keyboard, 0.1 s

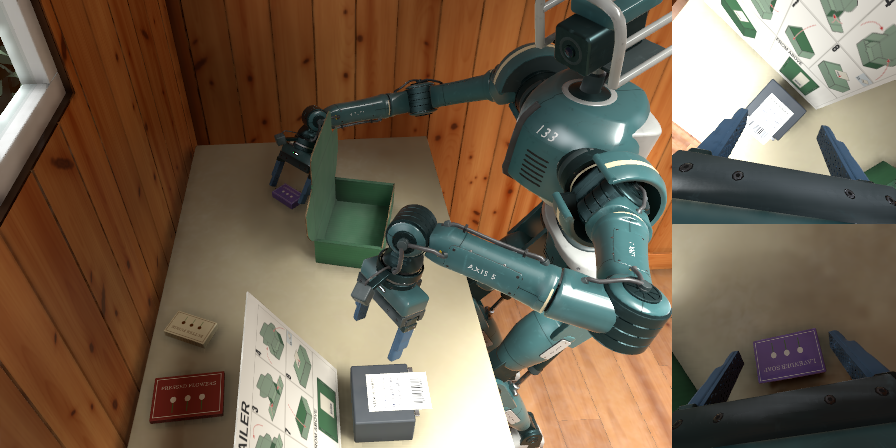R -148 991 1185, -38 82 -43, -73 2 68, 104. L 54 762 550, -21 97 -13, -55 0 84, 84. Base. Camera 1023, -1 69 73, 100 2 0

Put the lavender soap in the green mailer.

R> f5 w1 x40
